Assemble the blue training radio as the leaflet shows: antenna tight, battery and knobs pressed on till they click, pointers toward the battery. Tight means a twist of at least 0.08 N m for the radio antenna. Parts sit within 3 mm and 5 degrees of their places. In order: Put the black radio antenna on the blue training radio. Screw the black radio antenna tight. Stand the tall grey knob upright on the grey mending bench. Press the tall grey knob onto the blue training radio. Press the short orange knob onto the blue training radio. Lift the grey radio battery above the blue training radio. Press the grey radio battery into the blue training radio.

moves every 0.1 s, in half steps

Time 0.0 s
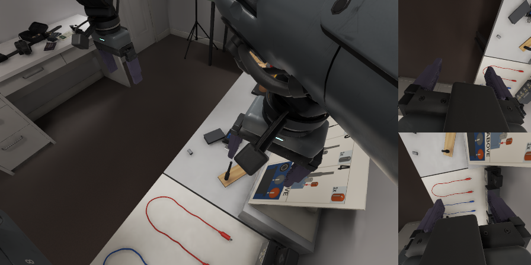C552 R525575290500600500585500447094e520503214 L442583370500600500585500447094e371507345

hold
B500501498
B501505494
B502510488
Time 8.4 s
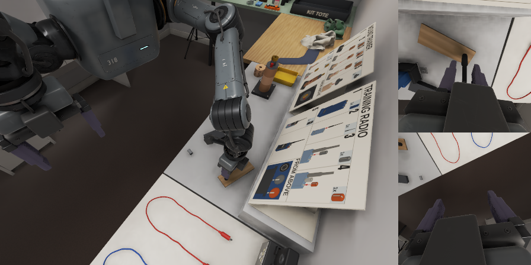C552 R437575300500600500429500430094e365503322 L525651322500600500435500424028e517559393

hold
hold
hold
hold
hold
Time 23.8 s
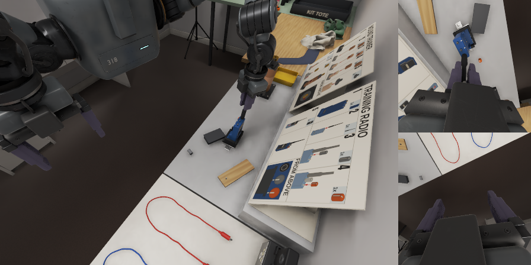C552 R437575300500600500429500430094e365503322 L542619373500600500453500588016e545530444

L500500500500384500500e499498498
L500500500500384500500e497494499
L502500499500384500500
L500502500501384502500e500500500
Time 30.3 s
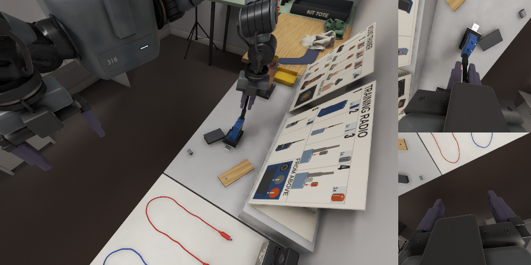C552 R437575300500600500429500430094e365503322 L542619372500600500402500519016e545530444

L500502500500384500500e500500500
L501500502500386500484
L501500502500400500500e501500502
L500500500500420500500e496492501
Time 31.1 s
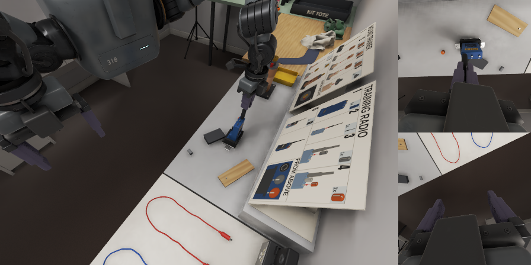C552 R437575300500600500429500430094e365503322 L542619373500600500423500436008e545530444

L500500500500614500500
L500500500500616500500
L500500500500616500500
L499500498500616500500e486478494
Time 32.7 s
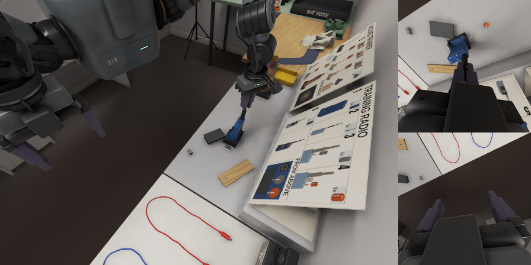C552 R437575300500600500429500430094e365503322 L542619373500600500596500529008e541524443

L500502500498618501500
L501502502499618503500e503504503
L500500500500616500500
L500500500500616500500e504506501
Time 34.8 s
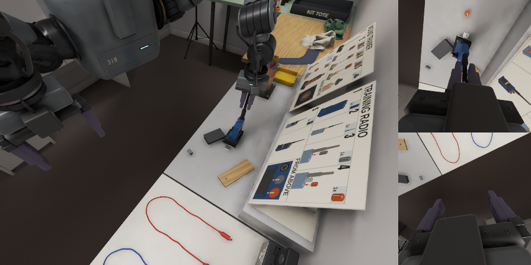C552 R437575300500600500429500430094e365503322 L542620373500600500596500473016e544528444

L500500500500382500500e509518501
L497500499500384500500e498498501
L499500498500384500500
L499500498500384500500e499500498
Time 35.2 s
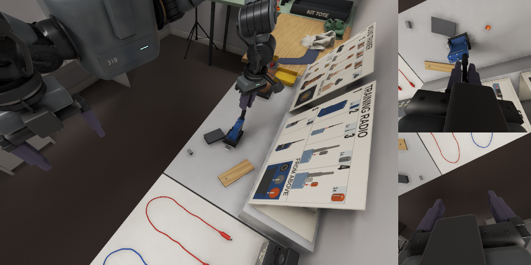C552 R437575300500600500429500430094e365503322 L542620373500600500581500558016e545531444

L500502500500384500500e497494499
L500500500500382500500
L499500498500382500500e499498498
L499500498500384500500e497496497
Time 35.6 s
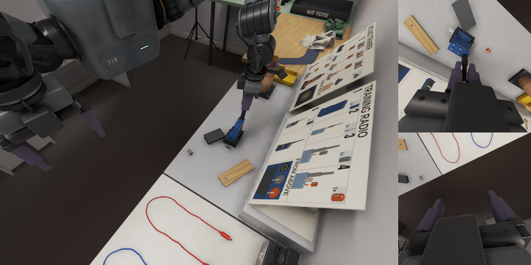C552 R437575300500600500429500430094e365503322 L542620373500600500506500600016e545530444

L502500499500384500500e499500498
L503502501500384500500e497498499
L500500500500390500484
L499500498500428500500
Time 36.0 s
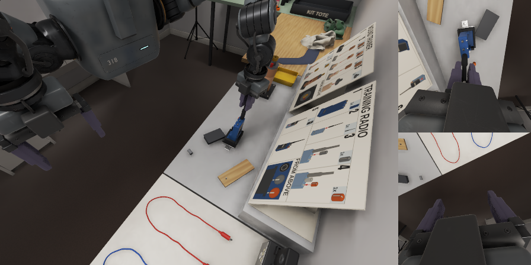C552 R437575300500600500429500430094e365503322 L542620373500600500431500573016e545531444

L500500500500470500500
L500500500500492500500
L500500500500506500500
L500500500500550500500e493486498
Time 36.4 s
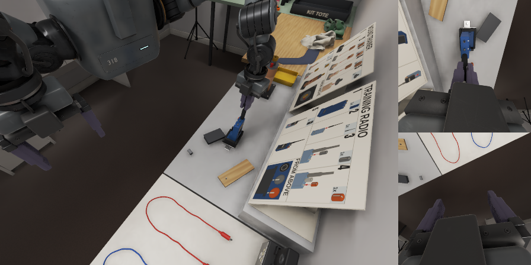C552 R437575300500600500429500430094e365503322 L542620373500600500428500569008e545531444

L500500500500594500500
L498500501500612500500
L498500501500616500500e489478497
L500500500500618500500
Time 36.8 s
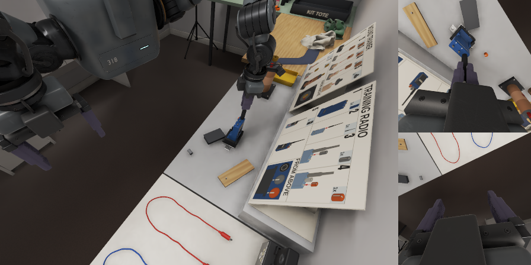C552 R437575300500600500429500430094e365503322 L542620373500600500509500600008e543527443

L498500501500616500500
L498500501500616500500e496494501
L501500502500618500500
L501500502500616500500e501502504
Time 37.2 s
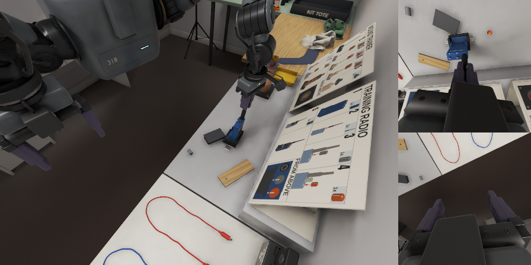C552 R437575300500600500429500430094e365503322 L542620373500600500583500556008e542524443

L500500500500616500500
L500500500501616502500e501500502
L500500500501618502500e503502501
L501500502501618502500
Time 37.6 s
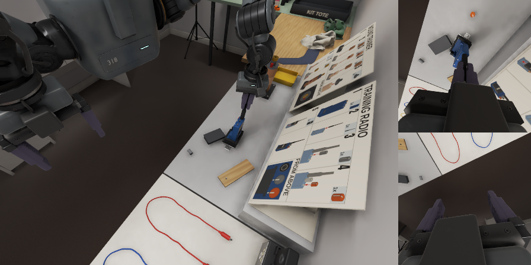C552 R437575300500600500429500430094e365503322 L542620373500600500596500471008e542525443

L500500500500616500500e503504503
L500500500500616500500
L500500500501612502500e503504501
L500500500501586502500
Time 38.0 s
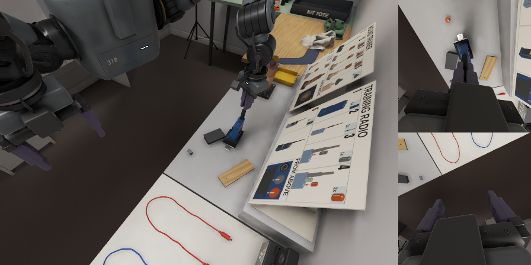C552 R437575300500600500429500430094e365503322 L542620373500600500543500410009e542525443

L500500500501558502500
L500500500501550502500
L500500500500550500500
L500500500500540500500
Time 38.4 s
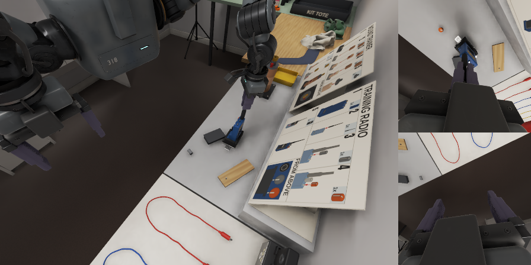C552 R437575300500600500429500430094e365503322 L542620373500600500506500400009e541524443

L498500501500530500500
L500500500500516500500
hold
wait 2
L501500502500502500516
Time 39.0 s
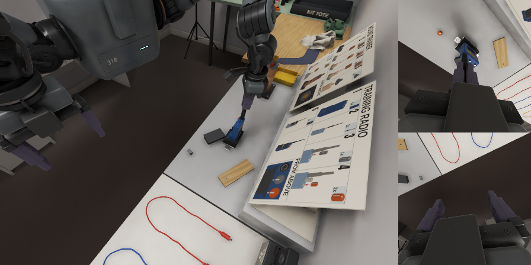C552 R437575300500600500429500430094e365503322 L542620373500600500497500400008e541523443

hold
hold
hold
hold
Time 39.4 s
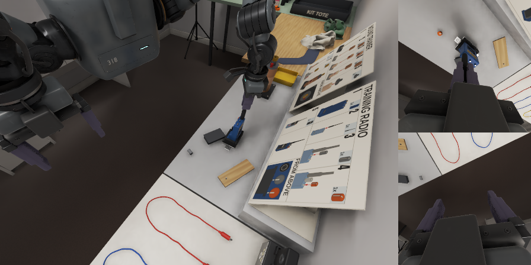C552 R437575300500600500429500430094e365503322 L542620373500600500496500400016e541523443

hold
hold
hold
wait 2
L499476498
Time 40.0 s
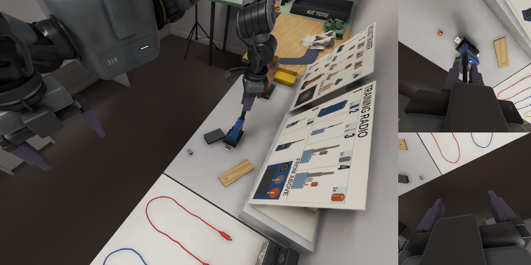C552 R437575300500600500429500430094e365503322 L542620373500600500496500400024e541523443

L500448500
L500424500
L497412505498498501500
L493410525489492505500
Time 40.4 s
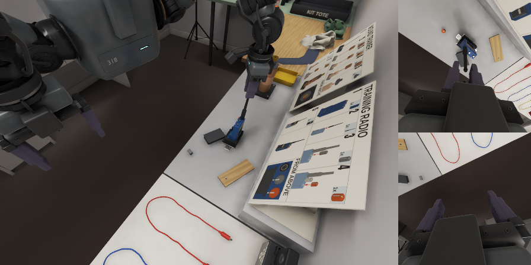C552 R437575300500600500429500430094e365503322 L542605373500600499496499400024e537516447

L491422551480484510500
L488458575471478515500e520522653
L484494584466474519500e525562676
L481522579467476521500e524600664
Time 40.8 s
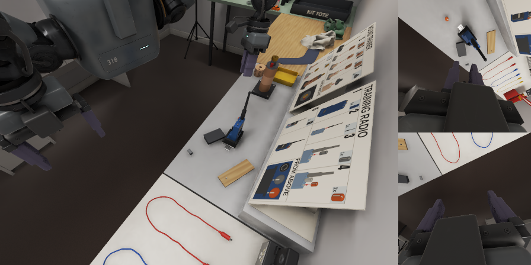C552 R437575300500600500429500430094e365503322 L539595390490596474516476404024e541522479

L483540566470480520500e517624637
L488540550479486515500e508610600
L493530531488492510500
L498516515494496506500
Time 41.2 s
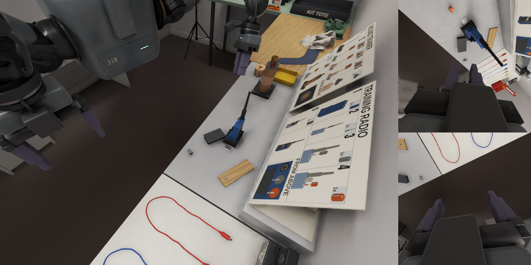C552 R437575300500600500429500430094e365503322 L536603400484590460527465410024e543543501

L500506506
hold
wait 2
R499500498
R497498497499498498500
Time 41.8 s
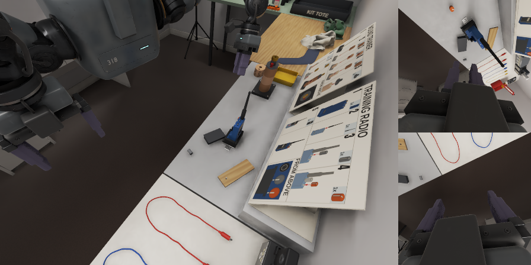C552 R437575300500600500429500430094e365503322 L536603400484590459528465411024e542545503

R494496494
R491494490499496496500
R488492487498494494500
R485490484498492492500e473502508
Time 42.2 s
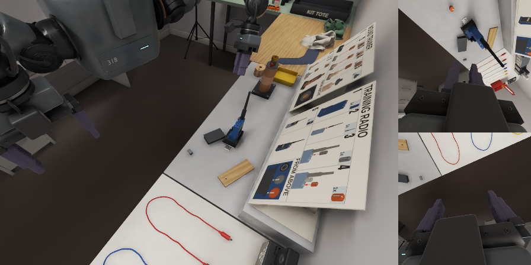C552 R435574298503600499431502427094e361504322 L536603400484590459528465411024e542545503

R481488481496492493500e470500511
R479488479495490491500e468506510
R476488476495488489500e461510510
R473486475495486489500e457512511
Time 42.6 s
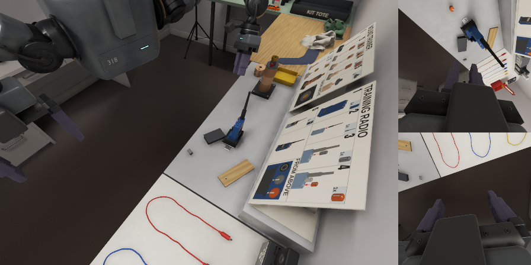C552 R430572293510599497437504422094e353505325 L536603400484590459528465411024e542545503

R473486475494484487500e455514510
R471488473494484487500e453520510
R469490474491482486500e451524511
R469492474491480484500e449528510
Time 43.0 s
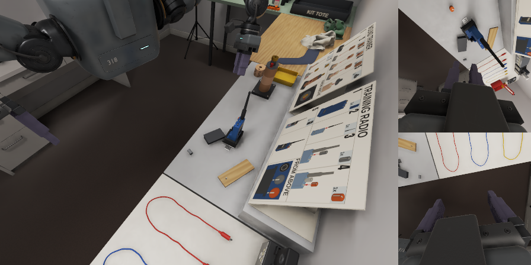C552 R424569287521598494448506415094e343509327 L536603400484590459528464411024e542545503

R471492473491476484500e449532510
R473496475489474485500e450538507
R473498475486474483500e450544507
R478500477486472481500e449548505
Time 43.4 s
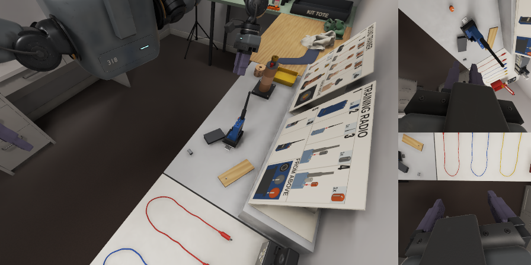C552 R418568281535593491466504406094e331518329 L536603400484590459528464411024e542545503

R483504480484468482500e454552502
R490508480481468481500e460556498
R497510482480466481500
R506508486478462482500
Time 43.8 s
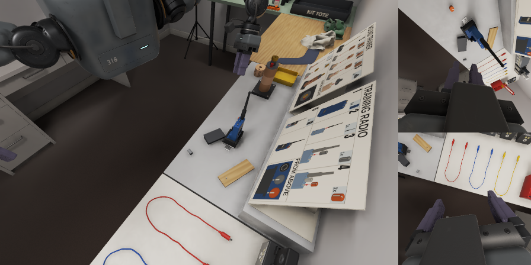C552 R415569277551585490491494401094e322530328 L536603400484590459528464411024e542545503

R515510489475460480500
R524510490473460479500
R532508494471458480500e492568480
R541506498469458480500e502568472
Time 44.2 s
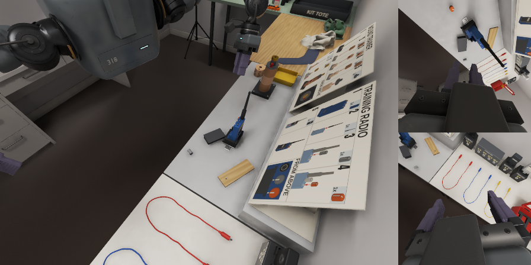C552 R420571275566575492520473406094e318544325 L536603400484590459528465411024e542545503

R551502503465456482500e510560470
R561498508463454482500e515554466
R565498513461454483500e524552463
R569496519461454483500e530546461
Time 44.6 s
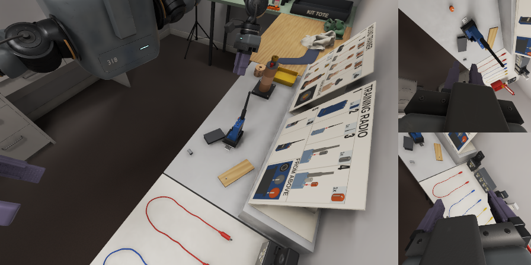C552 R433571277577563499543445429094e322557317 L536603400484590459528465411024e542545503

R571498526462454487500
R570502531464456490500e543528462
R570508537464456492500e546516461 Le498498501
R567512542465454496500e547506462
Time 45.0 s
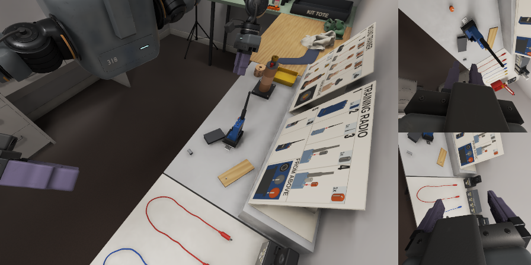C552 R447571282581558508556427460094e331564309 L536603400484590459528465411024e542545503

R562516546465452500500e555498462
R557518547467454502500e557490468
R550520547468456504500e554482471
R543522545466456506500e554476473
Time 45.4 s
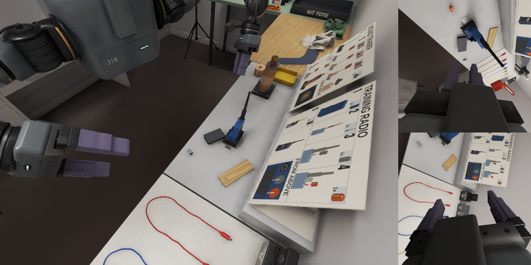C552 R461576294575563522563422506094e343562301 L536603400484590459528465411024e542545503

R536520543465456509500e554464477
R531518539465458509500e551460482
R525516532465460509500e549452489
R518516526466460511500e546450492
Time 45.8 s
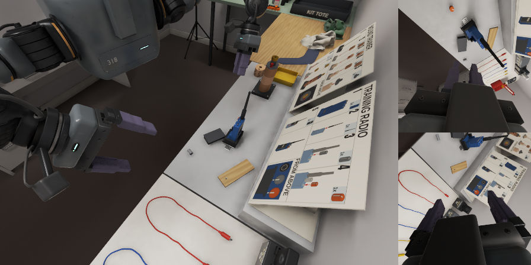C552 R468580303563574526559434546094e355553297 L536603400484590459528465411024e542545503

R510514518464462513500e545446497
R504514511464464513500e539444503
R499510504466468513500e531444507
R495506497469470514500e529440512
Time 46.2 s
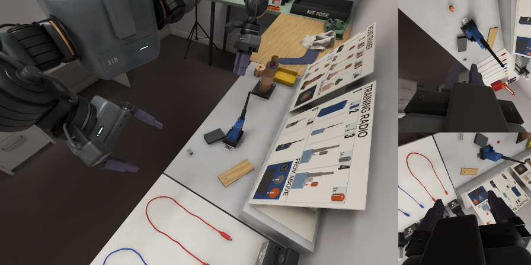C552 R469583305548585520547455576094e363541297 L536603400484590459528465411024e542545503

R489504491469472514500e528440516
R485502486469474516500e520444519
R481498481471476515500e517446522
R478494477473480515500e513448523
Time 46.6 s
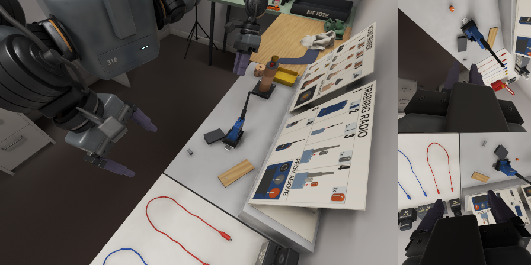C552 R467583302536593508533480592094e368528301 L536603400484590459528465411024e542545503

R476492478475482514500e512452524
R476490476478484515500e510454526
R475488474479486515500e508456527
R475484474481488512500e506460525
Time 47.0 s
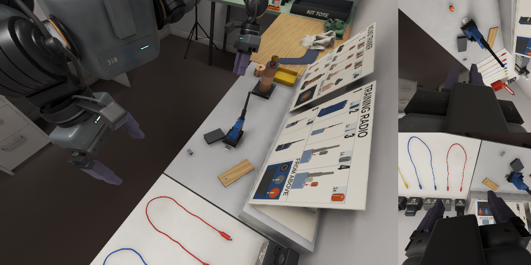C552 R461581297525597495522499598094e370518307 L536603400484590459528465411024e542545503

R476484476485490511500e503466524
R477486480486492510500e503472522
R480486481486494510500e502474520
R482486483488494508500e501476518
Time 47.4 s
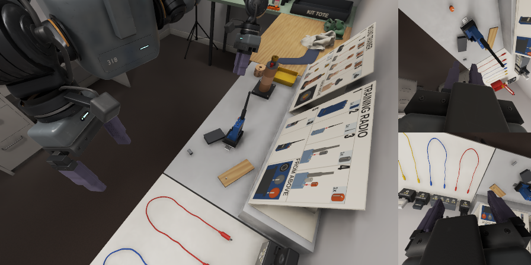C552 R456578292518597486515512598094e370512312 L536603400484590459528465411024e542545503

R483488486492496507500e499482517
R486492490494498506500e500486513
R491494492495498504500e501490510
R494494495497498503500
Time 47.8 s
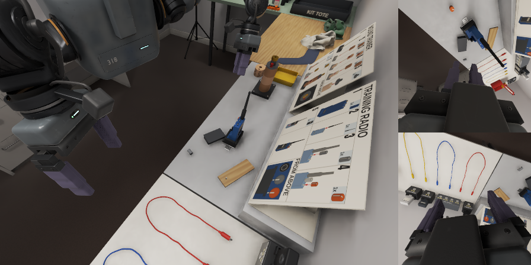C552 R453575289515597481512518598094e370508315 L536603400484590459528465411024e542545503

hold
R499500498
hold
hold
